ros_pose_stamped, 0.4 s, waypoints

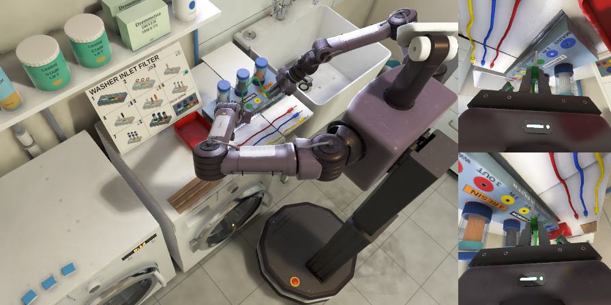R 519 -70 114, 32 53 -79, -85 53 0, 13. L 519 97 114, 32 -52 -79, 85 52 0, 13. Base. Camera -102 756 1320, 36 -36 -86, -65 -76 5
right_pose: {position: {x: 0.5193, y: -0.0699, z: 0.1141}, orientation: {x: -0.460, y: 0.826, z: 0.160, w: 0.284}}
right_gripper: {position: 0.0131}
left_pose: {position: {x: 0.5189, y: 0.0967, z: 0.1145}, orientation: {x: 0.461, y: 0.825, z: -0.159, w: 0.285}}
left_gripper: {position: 0.0131}
base: {forward: 0.0000, left: 0.0000, turn_left: 0.000}

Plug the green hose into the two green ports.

right_pose: {position: {x: 0.5367, y: -0.0218, z: 0.1096}, orientation: {x: -0.320, y: 0.812, z: 0.179, w: 0.454}}
right_gripper: {position: 0.0000}
left_pose: {position: {x: 0.5363, y: 0.0728, z: 0.1102}, orientation: {x: 0.320, y: 0.812, z: -0.178, w: 0.455}}
left_gripper: {position: 0.0000}
base: {forward: 0.0000, left: 0.0001, turn_left: 0.000}
